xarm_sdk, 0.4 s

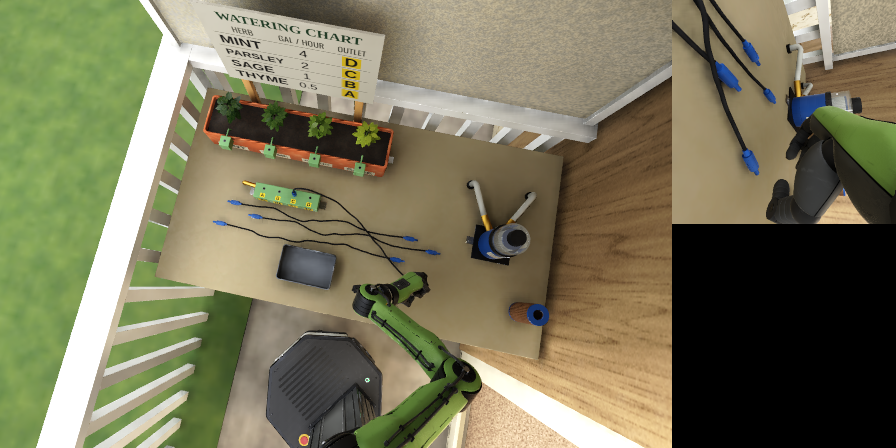R 131 -526 54, -65 -15 -75, 15 -99 7, 16, tips 17 26 106, 17 69 108, 7 43 74, -10 40 66. Base. Camera 307 -367 1234, 12 -10 -99, -67 -74 -1
arm.set_servo_cartesian([131.0, -526.0, 53.5, 174.8, 41.5, 4.9])
arm.set_gripper_position(139)
arm.move_thumb(17.0, 25.5, 106.3)
arm.move_index(17.1, 69.0, 107.6)
arm.move_middle(6.5, 43.4, 74.4)
arm.move_ring(-9.9, 39.8, 66.3)
base.move(0.0, 0.0, 0.0)

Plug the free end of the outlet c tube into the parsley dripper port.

arm.set_servo_cartesian([132.6, -530.2, 43.7, 175.5, 41.3, 5.2])
arm.set_gripper_position(140)
arm.move_thumb(17.1, 24.8, 106.1)
arm.move_index(17.2, 69.2, 107.7)
arm.move_middle(6.5, 43.5, 73.7)
arm.move_ring(-9.9, 39.8, 66.4)
base.move(0.2, 0.0, 0.0)
